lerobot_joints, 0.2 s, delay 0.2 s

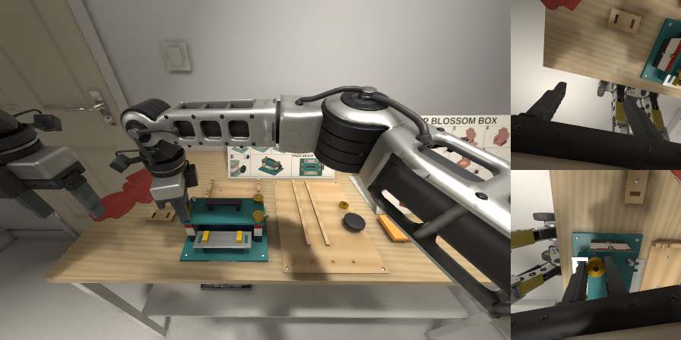R joints 99 -16 -94 68 -80 87 -22, 384 162 125, 0 0 -100, 97 25 0, 26. L joints 105 81 -85 123 103 -105 44, 328 335 191, 0 0 -100, 1 -100 0, 87. Torso joints 354. Base. Head 0 37. Camera 127 0 436, 80 0 -61, 0 -100 0
{"right_j1.pos": 99.0, "right_j2.pos": -15.8, "right_j3.pos": -94.4, "right_j4.pos": 67.6, "right_j5.pos": -79.5, "right_j6.pos": 86.8, "right_j7.pos": -21.6, "right_grip.pos": 24, "left_j1.pos": 104.8, "left_j2.pos": 80.9, "left_j3.pos": -85.2, "left_j4.pos": 122.9, "left_j5.pos": 102.6, "left_j6.pos": -104.7, "left_j7.pos": 44.1, "left_grip.pos": 79, "t1.pos": 354.2, "forward.pos": 0.0, "left.pos": 0.0, "turn_left.pos": 0.0, "pan.pos": -0.1, "tilt.pos": 37.3}

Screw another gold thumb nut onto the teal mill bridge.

{"right_j1.pos": 98.2, "right_j2.pos": -15.8, "right_j3.pos": -95.1, "right_j4.pos": 67.9, "right_j5.pos": -80.1, "right_j6.pos": 86.0, "right_j7.pos": -21.4, "right_grip.pos": 0, "left_j1.pos": 104.8, "left_j2.pos": 80.9, "left_j3.pos": -85.2, "left_j4.pos": 123.0, "left_j5.pos": 102.6, "left_j6.pos": -104.7, "left_j7.pos": 44.1, "left_grip.pos": 79, "t1.pos": 354.2, "forward.pos": 0.0, "left.pos": 0.0, "turn_left.pos": 0.0, "pan.pos": -0.2, "tilt.pos": 37.3}
